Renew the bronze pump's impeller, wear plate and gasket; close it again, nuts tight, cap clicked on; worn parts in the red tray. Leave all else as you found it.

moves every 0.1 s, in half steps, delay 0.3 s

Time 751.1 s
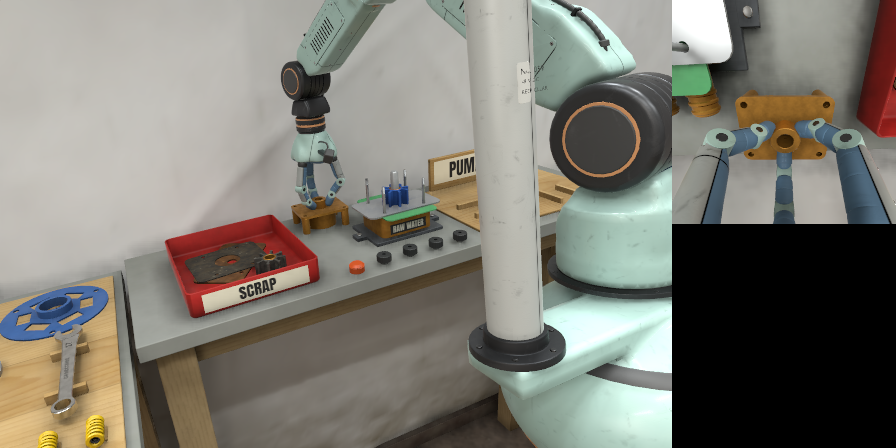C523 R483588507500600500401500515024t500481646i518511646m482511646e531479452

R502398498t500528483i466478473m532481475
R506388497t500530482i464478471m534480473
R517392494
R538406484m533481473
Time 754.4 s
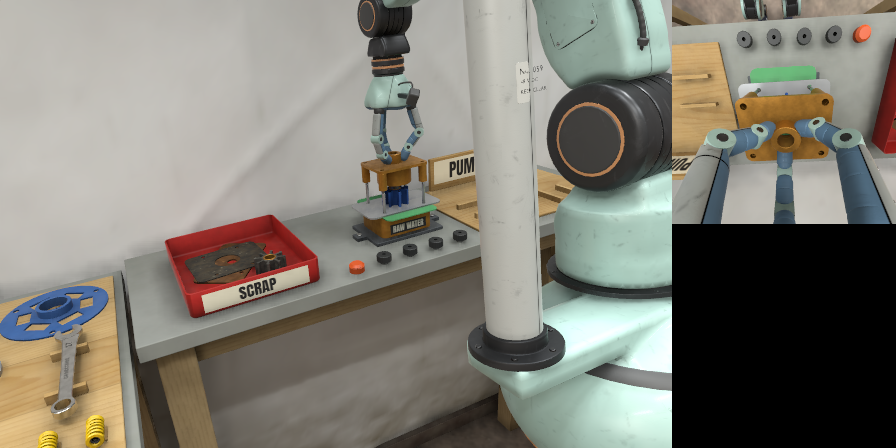C523 R523563491501600497401501516023t500482646i519511646m484510645e558452430

R500506498
R500518498
R500524500
R502522500
R502520500
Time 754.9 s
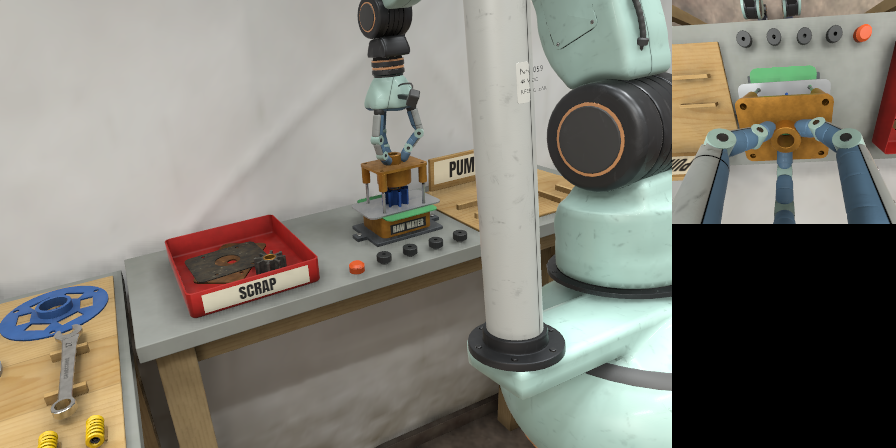C523 R523564491501600497401501516023t500482646i519511646m484510645e558452431

R500524500t501529482m532481474
R500526500
R500530500
R500530500
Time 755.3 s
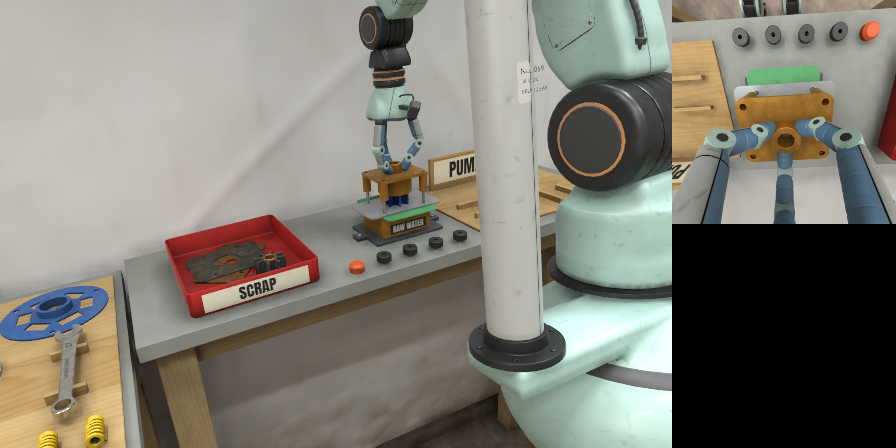C523 R523568491501600497401501516023t500482646i519510646m484510645e556453433

R500530500t501528483i463478471m531481476
R500530500
R500528500
R500522500t501528483
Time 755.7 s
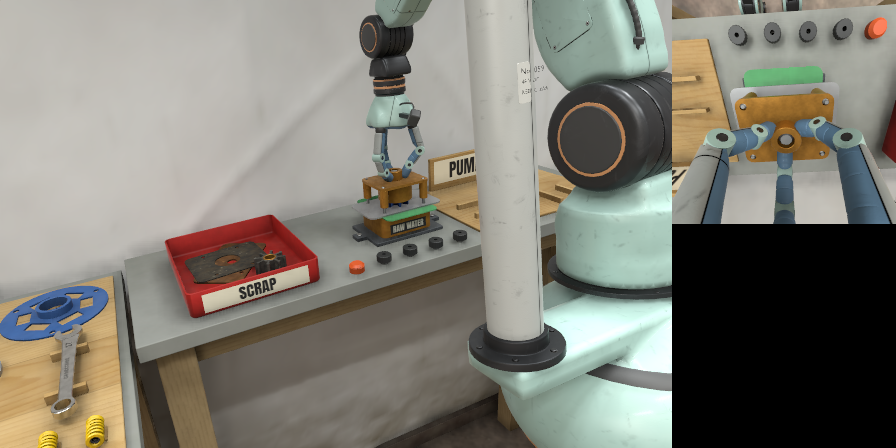C523 R523572491501600497401501516023t500482646i519510646m484510645e555454435

Rt500529482i463479472m532480475
hold
hold
R500512500
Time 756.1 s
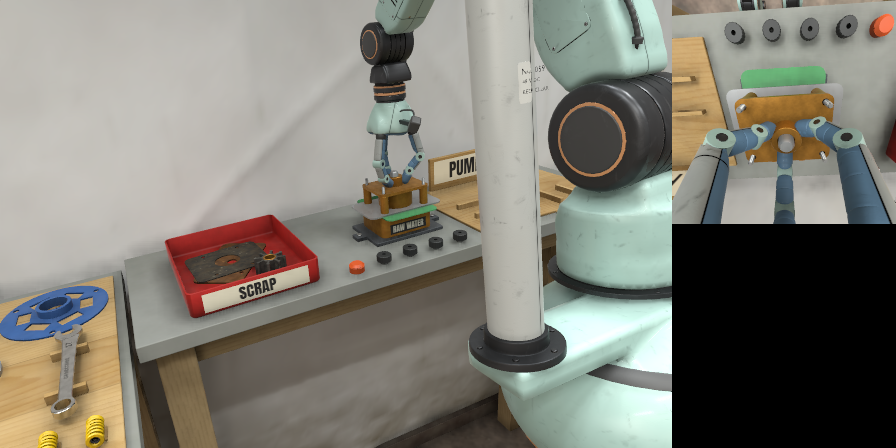C523 R523574491501600498401501516023t500482646i519511646m484510645e555455436

R500506500
R500502500
R500496500
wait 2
R500496500
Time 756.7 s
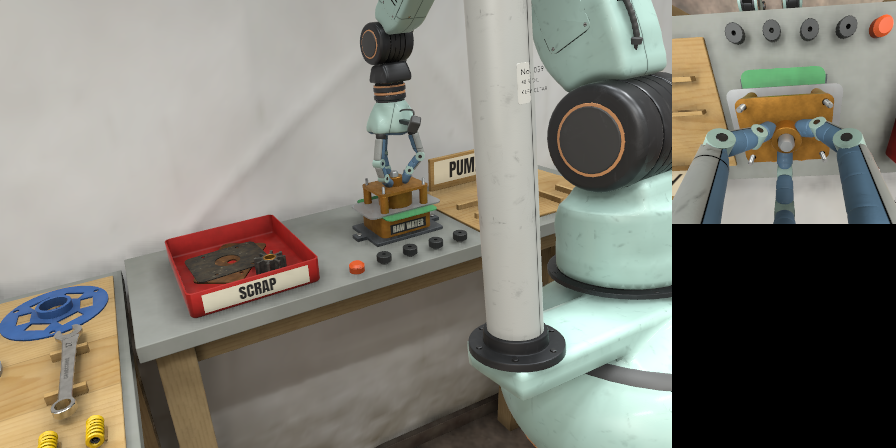C523 R523574491501600497401501516023t500482646i519511646m484510645e555455436

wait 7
Rt500528483i465479473m531481476
R500500500t500514493i481489490m516490491
Rt500499500i500500501m500500501
R500502500t500498500i502501500m498501500
Rt500496500i503502500m497502500
hold
hold
Rm498501500
hold
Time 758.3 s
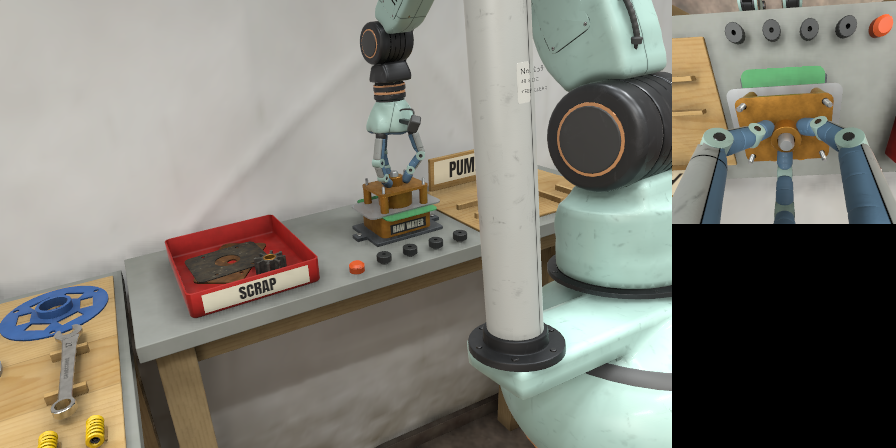C523 R523574491501600497401501516029t500479646i521512647m482512645e555455436

Ri502501500
R500500500
R500488500
R500468500
R497454488502510500500t500498500i499500500m499500501
R491450471502522500500m498500501
R487462452500536498500t500498500
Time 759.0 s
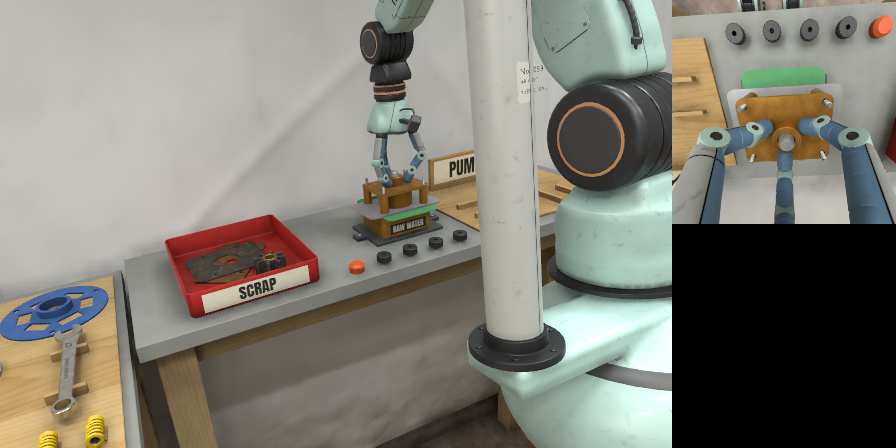C523 R523573491501600497401501516033t500477646i523513646m480513645e555455435

R483482436500550498500t500498501
R480496427502558500500m499500501
R478500423502560500500
R479508421500562500500
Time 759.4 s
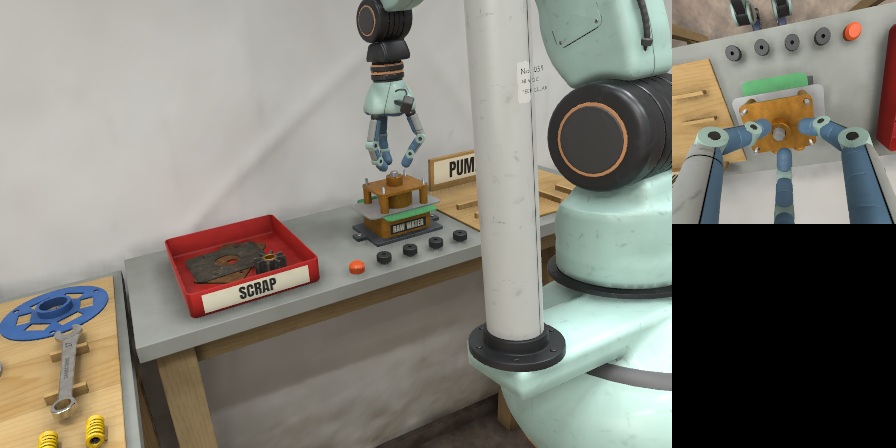C523 R521564485501600498405501531034t500475646i523513646m479513646e558450427

R479518421500562500500
R482536430500556500500
R485560440500548500500
R489576456500534500500
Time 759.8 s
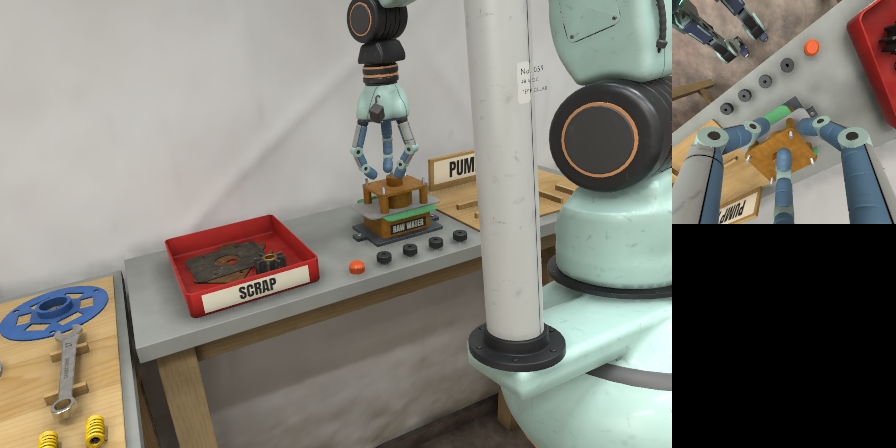C523 R516564469500600500428500569036t500474647i522513646m478513647e561447419

R493582475500520500500
R497570490500510502500
R500550496
R502526500
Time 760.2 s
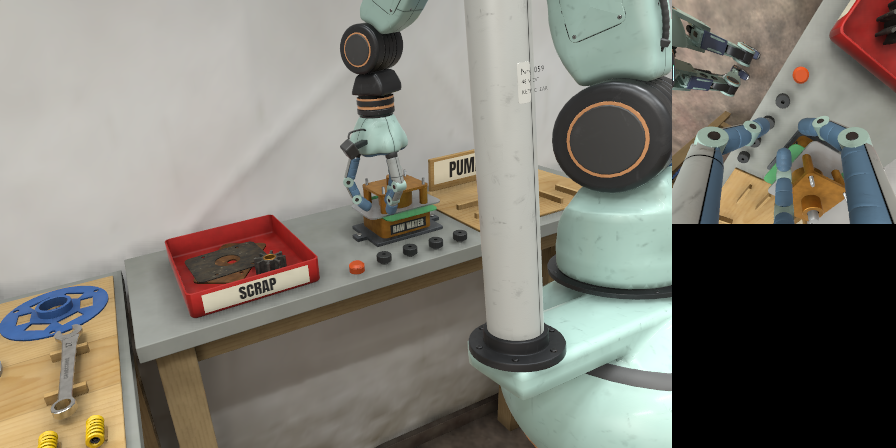C523 R513576456500600500456500590036t500474647i522513646m478513647e557448419

R500510500
hold
hold
R500500500
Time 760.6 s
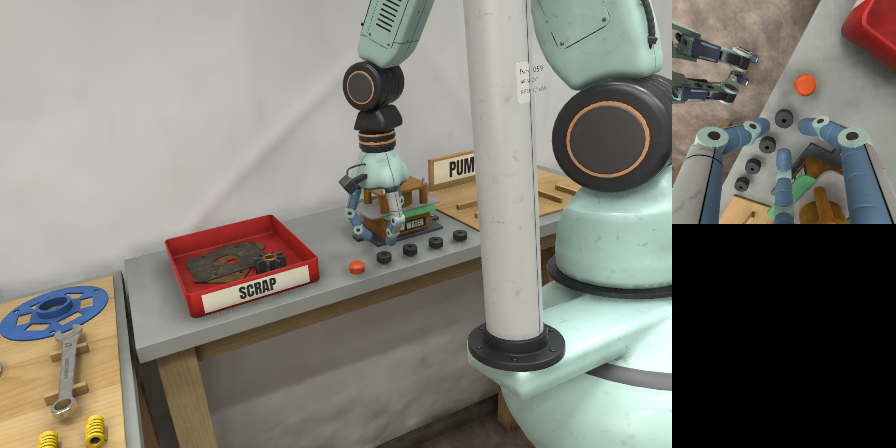C523 R513587454500600500460500592036t500474647i522513646m478513647e550452425

R500510500
R498520498498500498500
R498528498
R500534500
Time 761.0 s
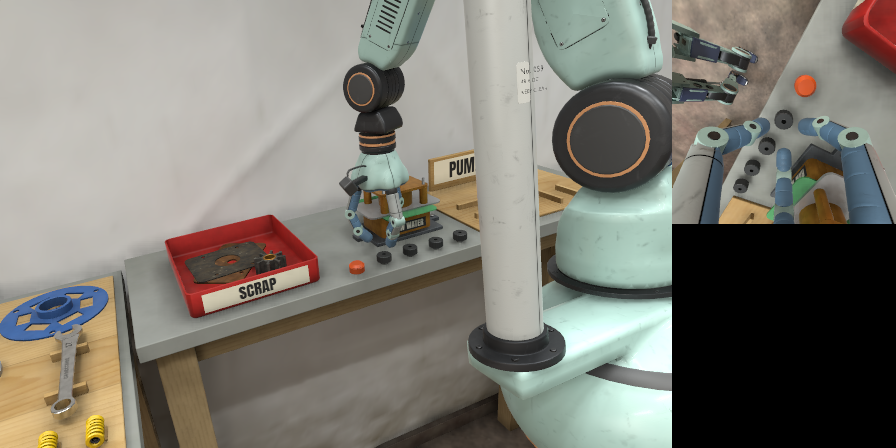C523 R512588454499600500460500592036t500474647i522513646m478513647e550452425

R500532500
R500524500
R500512500
hold
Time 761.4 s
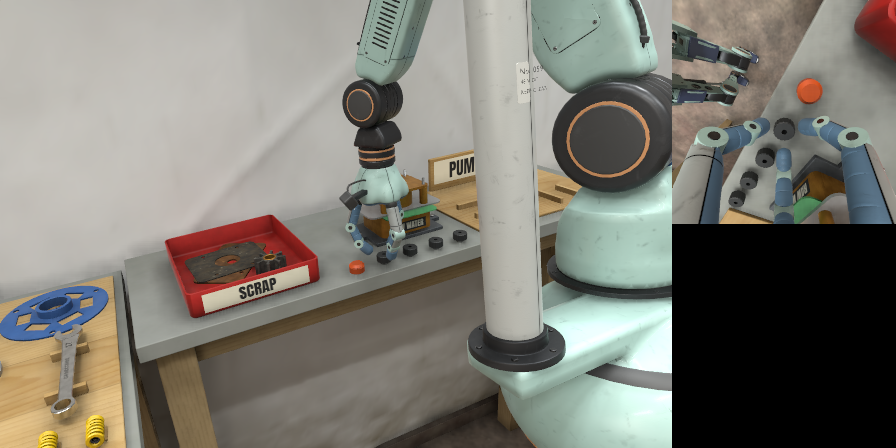C523 R512594454500600499460501592036t500474647i522513646m478513647e545455429

R500500500
hold
Rt500506500i497498501m505497500
hold
Rt500506500i496498501m505497500
Rt500506500i495497500m505497500
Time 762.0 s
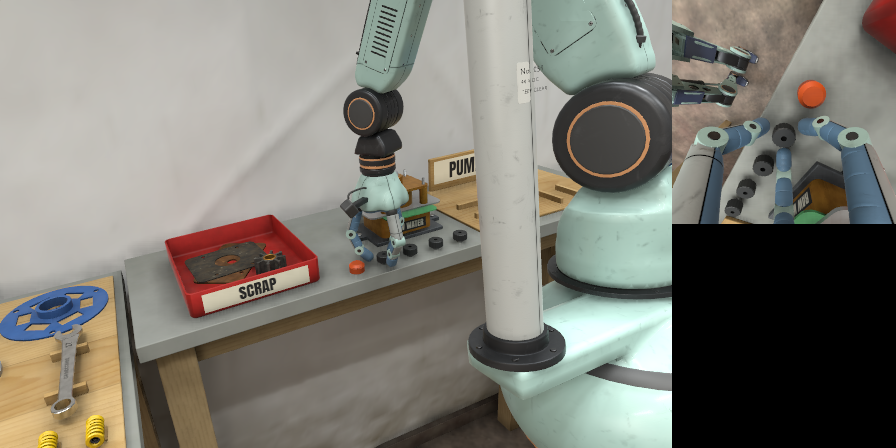C523 R512597454500600499460501592036t500474647i522513646m478513647e543457431

Rt500506500i495497500m505497500
Rt500503500i494497500m503498500
Rt500504498i494497497m506496497
Rt500512494i486491492m515491492
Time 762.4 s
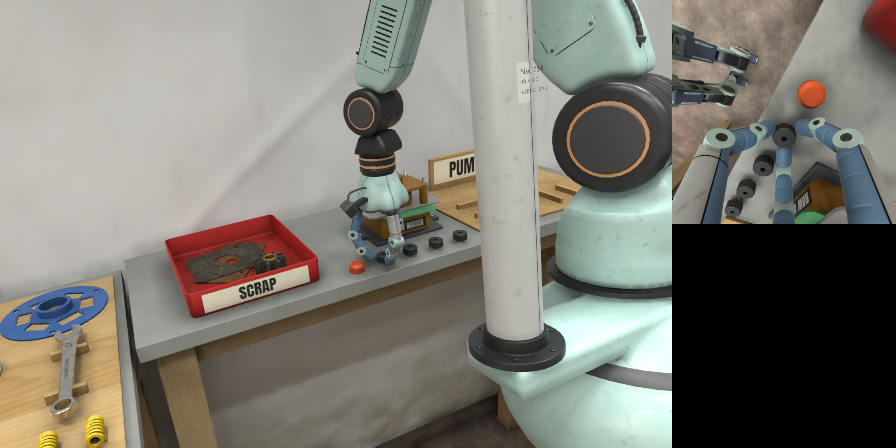C523 R512597454500600499460501592025t500481647i519511647m483510647e543457431

Rt500518490i478487485m523487485
Rt500515493i483490490m518489489
R500496500
R500478500
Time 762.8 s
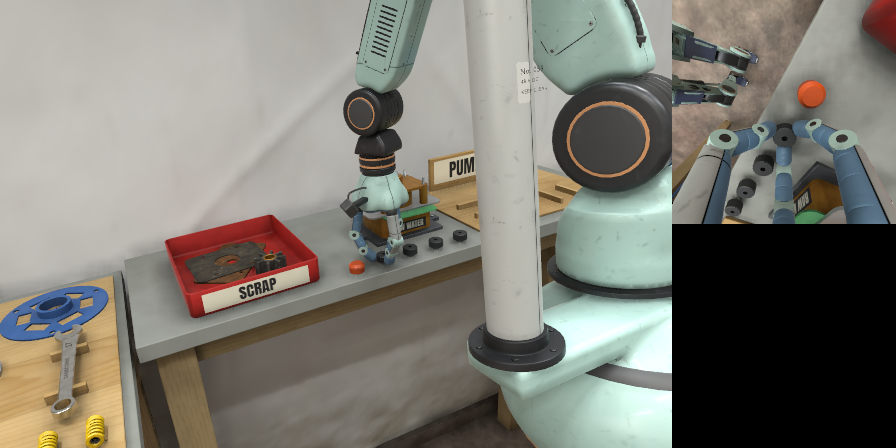C523 R512597454500600499460501592021t500482647i516510647m484509647e543457431

R500456500t500514493
R500432500500496500500
R500410504500492500500
R499404510500480500500t500515493i482490490m519489489
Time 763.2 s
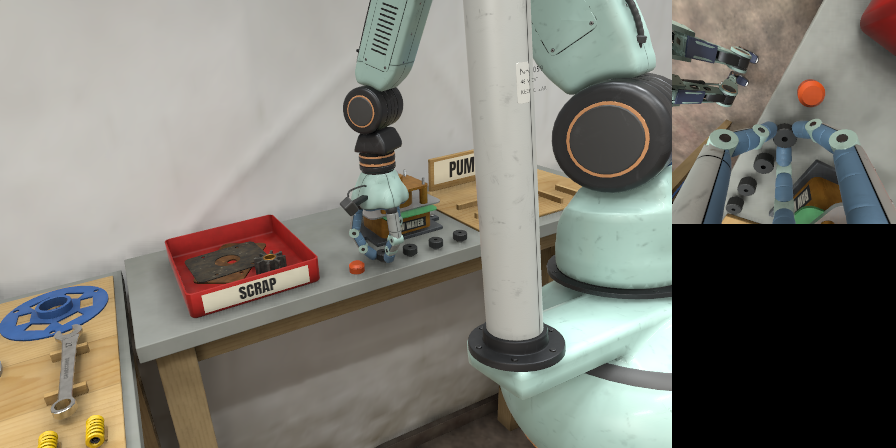C523 R512595454500600499460501592019t500483647i516509647m485509647e545455430

R498410516500464500500t500517492i480488488m521488487
R497424526500444500500t500519490i478487486m523486485
R496442534498428500500i477486485m524486484
R496462538498418500500
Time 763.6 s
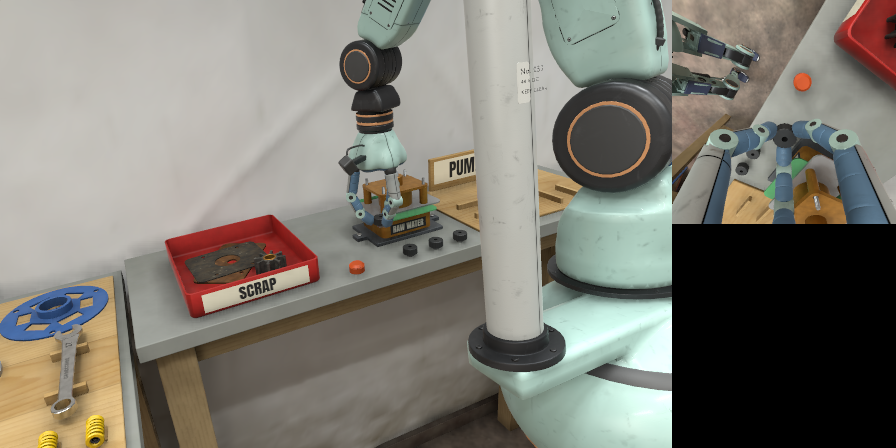C523 R512577455500600500453500588019t500483647i516509647m485509647e556448420

R495478542500410500500
R495492542500406500500
R497500544500404500500
R495500542500404502500
